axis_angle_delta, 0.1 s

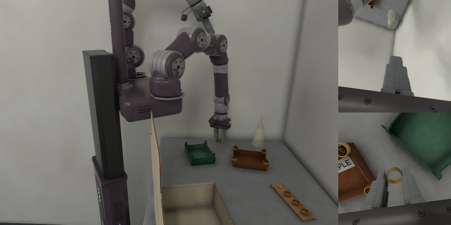R 418 -64 101, 0 -1 -100, -57 82 -1, 27. L 428 64 633, 49 -16 -85, 32 95 0, 0. Base. Camera -314 -974 658, 41 85 -33, 90 -44 -1

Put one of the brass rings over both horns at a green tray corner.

right position: -1.0 5.2 -0.4; rotation: 0.08 0.03 1.00 8.0; gripper: 0.1
left position: 0.0 0.0 0.0
base: 0.0 0.0 0.0
